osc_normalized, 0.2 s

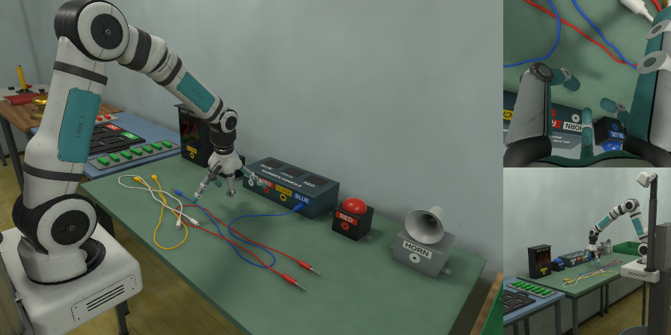R 559 73 76, 14 10 -98, 44 89 15, 44, tips 0 -30 132, 113 -37 129, 17 24 132, -18 24 132, -113 -37 129. Base. Camera -67 -646 582, 65 64 -41, 70 -71 2

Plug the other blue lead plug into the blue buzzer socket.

[-0.101, 0.283, -0.022, -0.064, 0.047, 0.262, 0.43, 0.000, 0.000, 0.000, 0.000, 0.000, 0.000, 0.000, 0.000, 0.000, 0.000, 0.000, 0.000, 0.000, 0.000, 0.000, 0.000, 0.000, 0.000]
